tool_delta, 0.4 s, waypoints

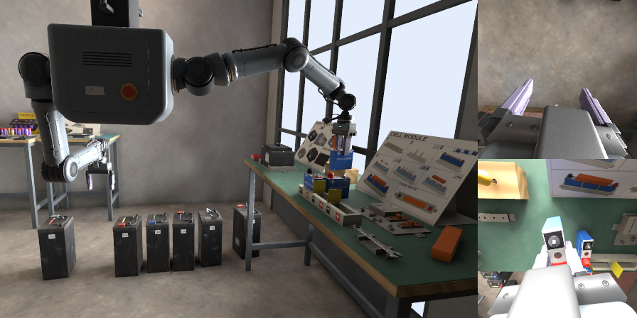R 448 182 1209, 0 100 0, 39 0 -92, 32. L -668 423 1365, 0 100 0, 100 0 7, 94. Base. Camera 1175, 1 19 98, 100 -3 0

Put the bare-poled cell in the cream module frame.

R440547475500500452468 L499500501 B500500500
